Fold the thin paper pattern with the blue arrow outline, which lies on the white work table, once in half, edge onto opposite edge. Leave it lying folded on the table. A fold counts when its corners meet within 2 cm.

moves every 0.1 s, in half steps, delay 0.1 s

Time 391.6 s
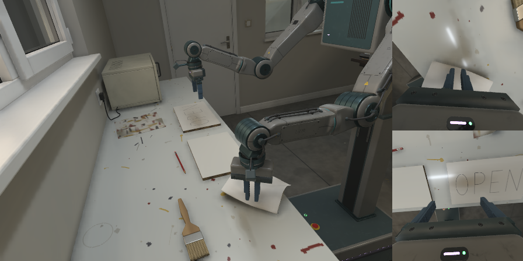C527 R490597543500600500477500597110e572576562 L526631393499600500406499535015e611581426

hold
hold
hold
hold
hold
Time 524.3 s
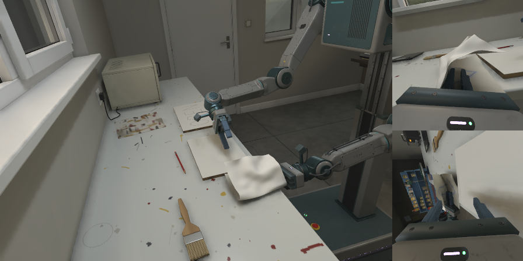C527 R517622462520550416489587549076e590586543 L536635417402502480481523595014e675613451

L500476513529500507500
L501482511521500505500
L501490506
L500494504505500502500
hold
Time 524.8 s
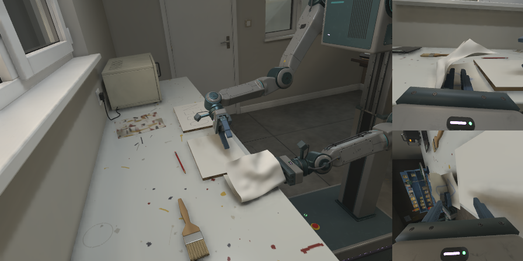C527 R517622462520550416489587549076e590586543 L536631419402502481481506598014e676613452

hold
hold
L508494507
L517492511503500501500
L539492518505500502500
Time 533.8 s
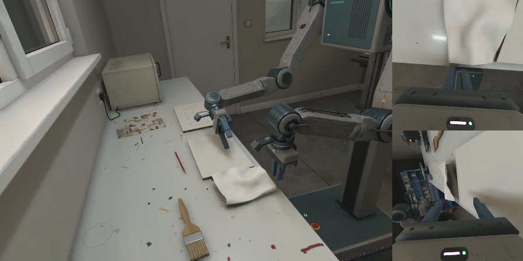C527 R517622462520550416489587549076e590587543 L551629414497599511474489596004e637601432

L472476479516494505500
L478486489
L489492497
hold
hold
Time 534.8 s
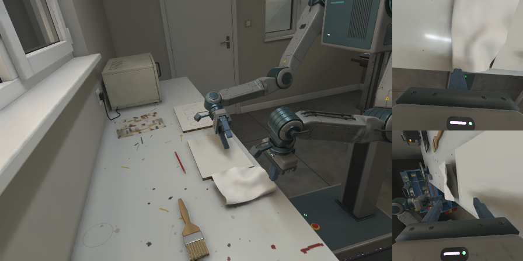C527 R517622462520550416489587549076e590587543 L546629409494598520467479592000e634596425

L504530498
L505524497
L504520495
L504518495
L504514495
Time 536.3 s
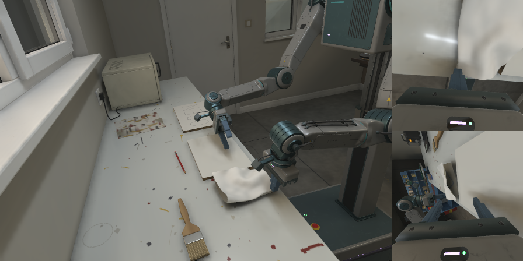C527 R517622462520550416489587549076e590587543 L547637407493598519466480592000e635597425

hold
hold
hold
L503500501497500499500
L504502498492500498500
L504504498488500495500
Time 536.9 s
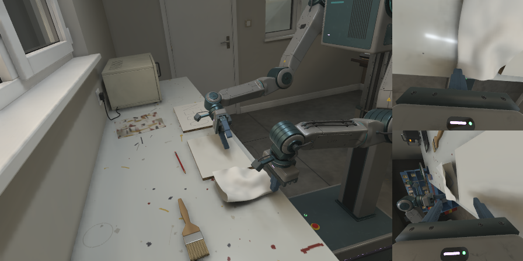C527 R517622462520550416489587549076e590587543 L547637407493598519466480592000e635597425

L502506499484500495500
L500506500483500493500
L501506502483500493500
L501506502485500494500
L503504501489500497500
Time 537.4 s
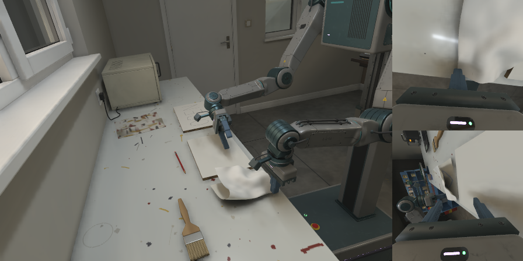C527 R517622462520550416489587549076e590587543 L547639407497599510466490593000e634598429

L501502502
L502500504
hold
hold
hold
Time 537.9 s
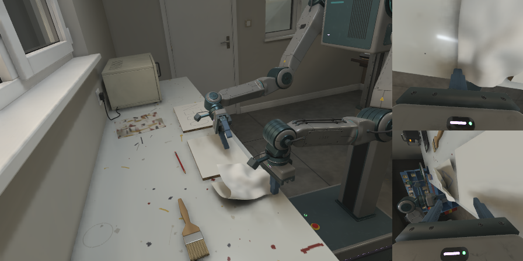C527 R517622462520550416489587549076e590587543 L547640407498600505466495594000e633599431

hold
hold
L501500502
L501502502
L501502502
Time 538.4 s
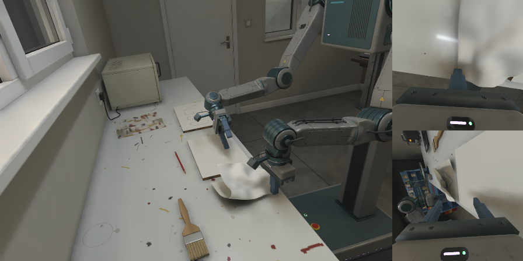C527 R517622462520550416489587549076e590587543 L547640407498600505466495594000e633599431

L503502501
hold
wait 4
L501502502503500501500
L502502504505500502513
L499502507507500501500
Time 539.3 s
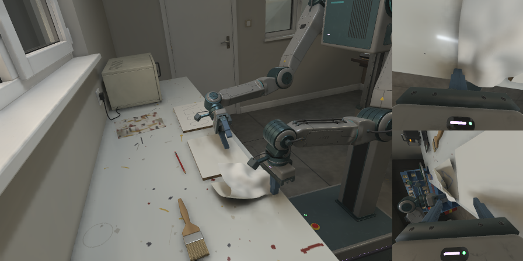C527 R517622462520550416489587549076e590587543 L547640407498600506466494594000e634598430

L498502513505500502516
L497502515
L499502514500500500519
hold
L502504504499500498503
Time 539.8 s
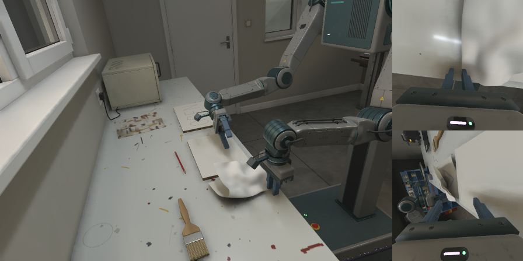C527 R517622462520550416489587549076e590587543 L546640409497600508466491594019e633599431

L501502506499500498500
L503504505497500499503
L501504506497500499500
hold
L502502504499500498500
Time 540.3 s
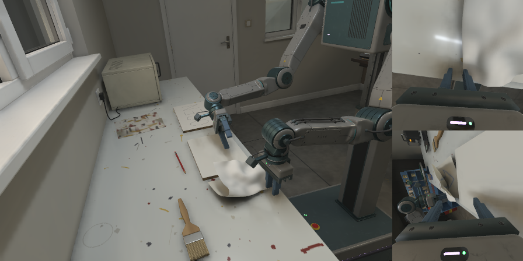C527 R517622462520550416489587549076e590587543 L546640409497600506466493594025e633599432

hold
hold
hold
hold
L502500504494500497500
L503498501485500494500
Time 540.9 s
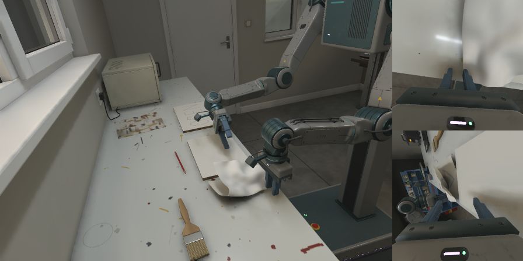C527 R517622462520550416489587549076e590587543 L546640409498600505466494594025e633599433

L503496501480500493500
L503494501480500493500
L505496497485500494500
L505498493
L508498485
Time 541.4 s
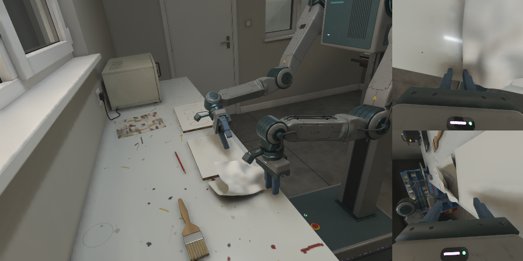C527 R517622462520550416489587549076e590587543 L546640409502600494466506594025e631599437

L510498476
L512498471
L513498470
L513498470
L511498474
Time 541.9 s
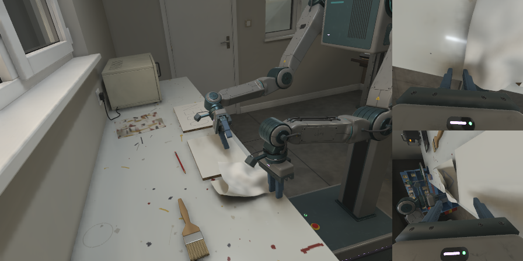C527 R517622462520550416489587549076e590587543 L548640403503600494466507594025e632599433

L510498481
L507498487
L505496493
L503494496503500501500
L502490499505500502500
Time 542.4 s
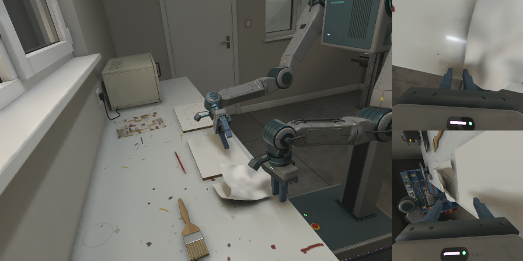C527 R517622462520550416489587549076e590587543 L549640400503600494466507594025e633598431

L501484502506500503500
L502476504509500504500
L502468504509500504500
L501458502
L501450502
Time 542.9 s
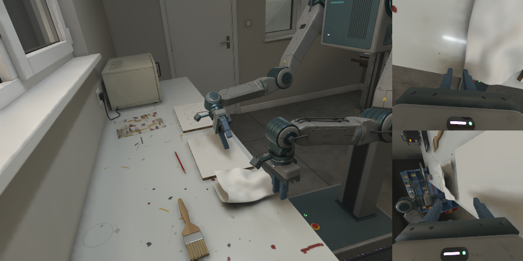C527 R517622462520550416489587549076e590587543 L549635400500600499466501594025e634597427

L501448502
L502452504
L501466502
L501480502
hold
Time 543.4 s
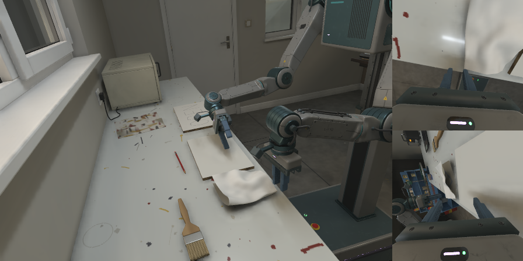C527 R517622462520550416489587549076e590587543 L549628400500600500466500594025e633596426

hold
hold
hold
L480490497499498503475
L454482491498498505500
L422476481496498509500
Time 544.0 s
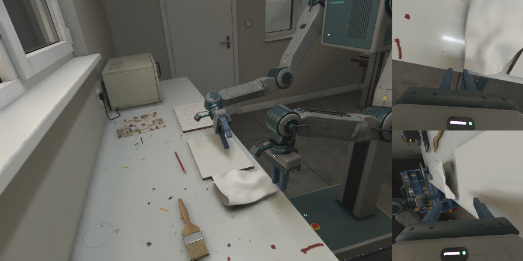C527 R517622462520550416489587549076e590587543 L546626399499600500465500594025e630595426

L398476476495498512500
L383476473495498512500
L378480473495498512500
L384484474495498512500
L395488478495500512500
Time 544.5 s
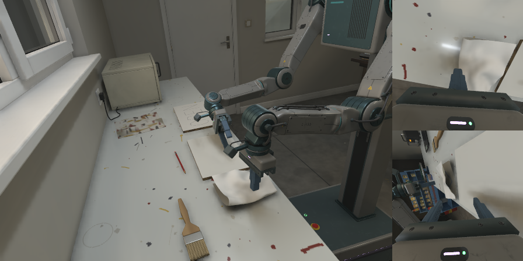C527 R517622462520550416489587549076e590587543 L524623394492600497464500593000e612582426

L413490481494500510500
L433492486496500509500
L459494492
hold
hold
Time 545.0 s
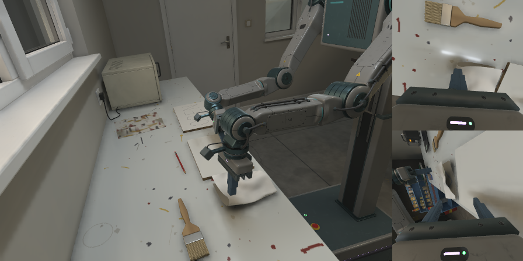C527 R517622462520550416489587549076e590587543 L511623391488599495464500593000e603572427

hold
L501496502
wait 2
L505512504500502500500
L510526506500504500500
L510536506
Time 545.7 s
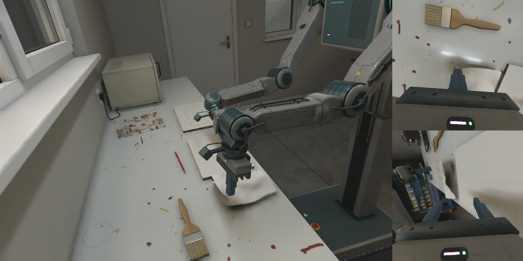C527 R517622462520550416489587549076e590587543 L510623390487599495464500593000e602572427

L507536505
L504532503
L502530504
L502526504
L502522504
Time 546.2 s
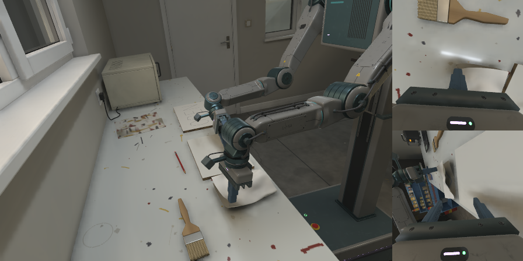C527 R517622462520550416489587549076e590587543 L511631391487599495466500594000e603573427

L504518503
L504514503
hold
hold
hold
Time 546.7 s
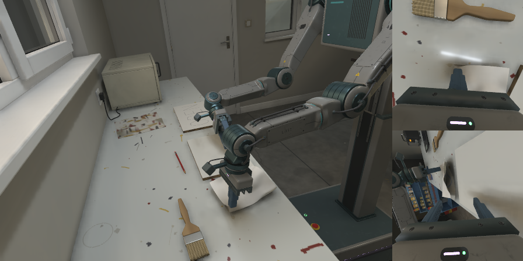C527 R517622462520550416489587549076e590587543 L511635391487599495466500594000e603573427

hold
hold
hold
L504494503
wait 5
L503502501
L503508501
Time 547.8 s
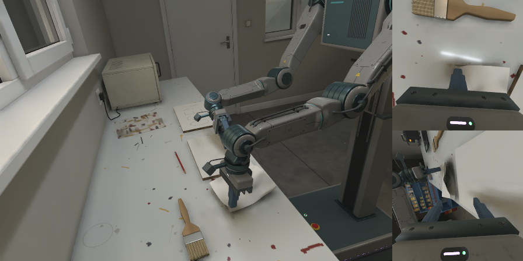C527 R517622462520550416489587549076e590587543 L511635391487599495466500594000e603573427

L503512501
L503514501
L504512503
L504510503
L504508503
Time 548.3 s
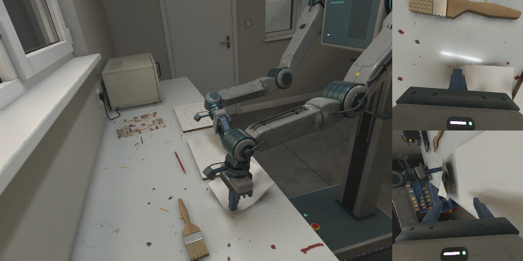C527 R517622462520550416489587549076e590587543 L511638391487599495466500594000e602572427

L504508503
L503508501
L503504501
hold
hold
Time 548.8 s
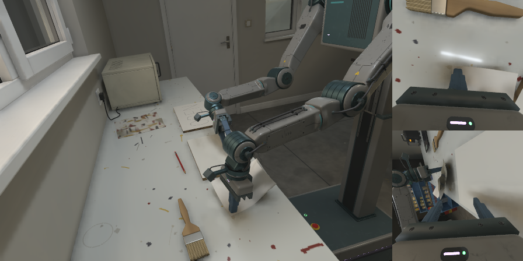C527 R517622462520550416489587549076e590587543 L511640391487599495466500594000e602572427

hold
hold
hold
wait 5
L504498503
L504494503
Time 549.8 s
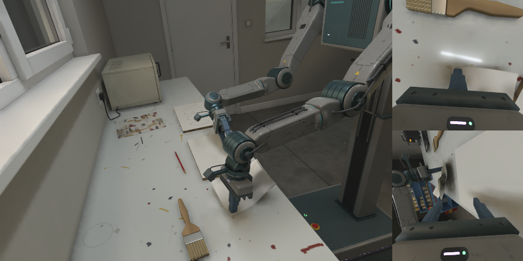C527 R517622462520550416489587549076e590587543 L511640391487599495466500594000e602572427

L504492503
L504490503
L504486503
L504484503
L502482504
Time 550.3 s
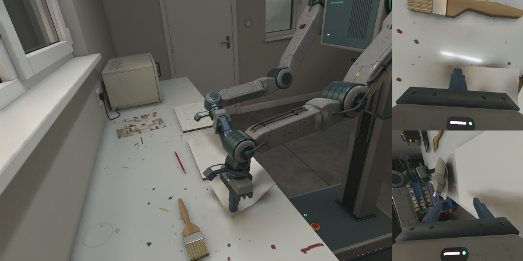C527 R517622462520550416489587549076e590587543 L511639390487599495466500594000e602572427

L502480504
L502478504
L502476504
L504472503
L504468503
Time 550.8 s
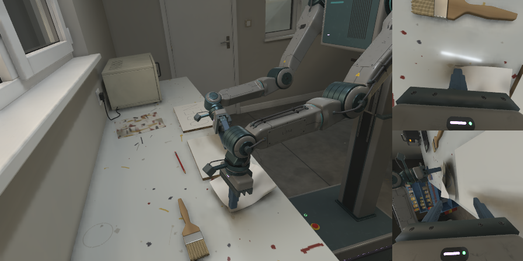C527 R517622462520550416489587549076e590587543 L511635391487599495466500594000e603573427

L503462501
L504458503
L502452504
L502450504
L502454504
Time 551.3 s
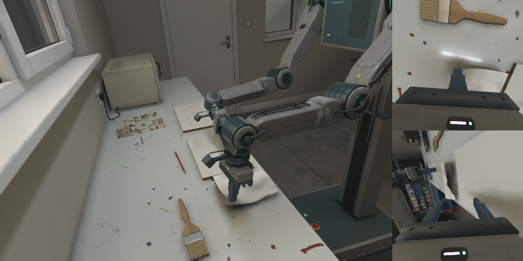C527 R517622462520550416489587549076e590587543 L511627391487599495466500594000e603573427

L502460504
L502472504
hold
hold
hold
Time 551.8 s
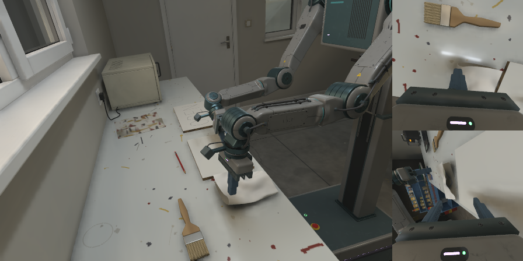C527 R517622462520550416489587549076e590587543 L511622391487599495466500594000e603573426

hold
L515506506501502497500
L525516509502504492500
L537528514503504489500
L541536517503502489500
L537540514502500492500
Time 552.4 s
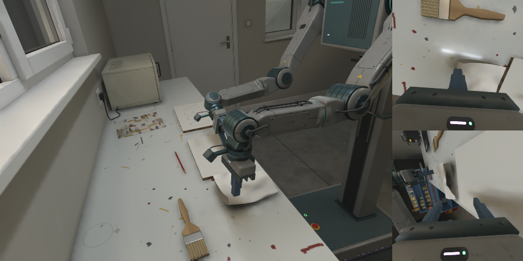C527 R517622462520550416489587549076e590587543 L515625392491600497467500594000e604574427

L527538513502500492500
L518534508
L510530506
L505528504
L504526503
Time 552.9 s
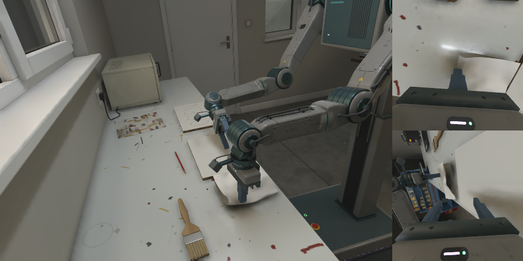C527 R517622462520550416489587549076e590587543 L519634393496600498467500594000e607577428

L502522504
L504518503
L502516504
L501514502
L501512502
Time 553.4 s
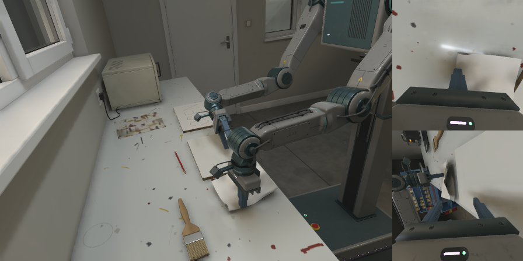C527 R517622462520550416489587549076e590587543 L519639393495600498467500594000e606577428

L503510501
L504508503
L504508503
hold
hold
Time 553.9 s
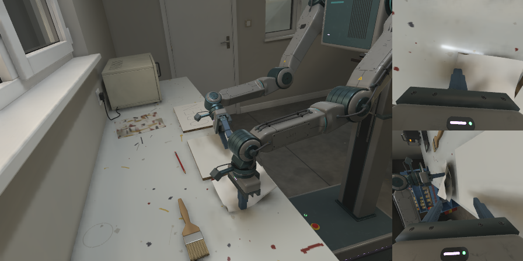C527 R517622462520550416489587549076e590587543 L519640393495600498467500595000e606577428

hold
hold
hold
hold
hold
hold
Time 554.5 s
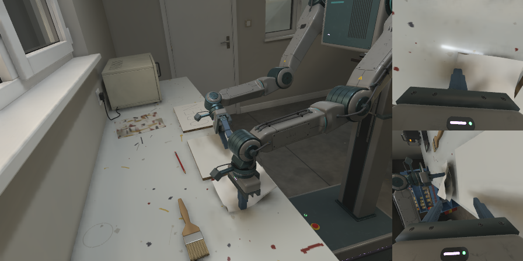C527 R517622462520550416489587549076e590587543 L519640393495600498467500595000e606577428

hold
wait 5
L504502503
L504496503
L504494503
L504490503
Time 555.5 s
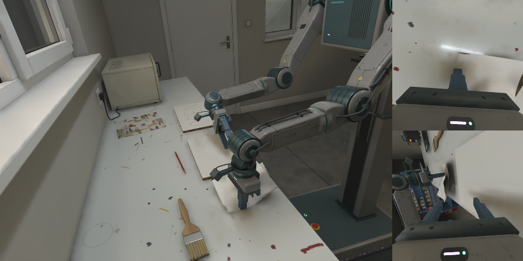C527 R517622462520550416489587549076e590587543 L519640393495600498467500595000e606577428

L504486503
L504484503
L502482504
L501482502
L501480502
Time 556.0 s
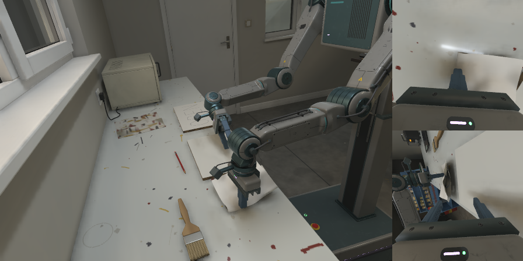C527 R517622462520550416489587549076e590587543 L519638393495600498467500594000e606577428

L501476502
L504472503
L504468503
L504462503
L502458504
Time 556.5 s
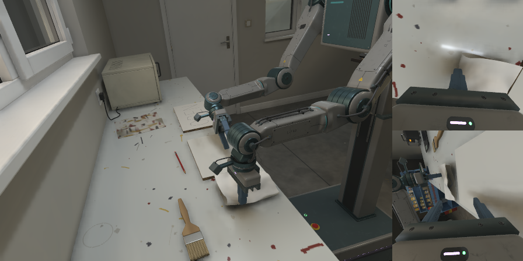C527 R517622462520550416489587549076e590587543 L519634393495600498467500594000e607577428

L502454504
L501450502
L501454502
L501460502
L504472503
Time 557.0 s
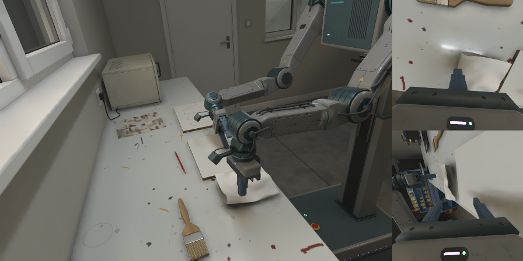C527 R517622462520550416489587549076e590587543 L519626393495600498467500594000e607577427

hold
hold
hold
hold
L517510511501502497500
L531524520503502494500
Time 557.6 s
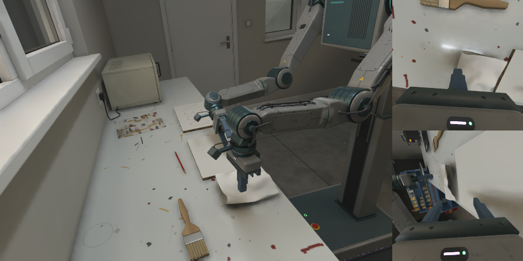C527 R517622462520550416489587549076e590587543 L519623393495600498467500594000e606577427

L544538526502502492500
L547544527502502492500
L542546523
L529544516
L516538509
